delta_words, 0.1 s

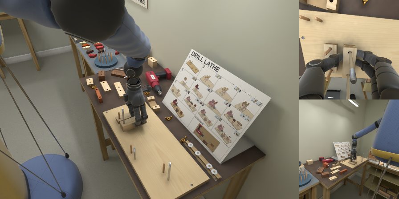R -63 690 717, 0 100 -3, 50 -3 -87, 31, tips 0 -26 176, 15 28 178, -15 27 178. Base. Camera 749, 0 63 78, 100 0 0

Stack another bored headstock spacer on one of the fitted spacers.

R left 1 down 1 close 14t500500501i500499500m500499500 B500500500
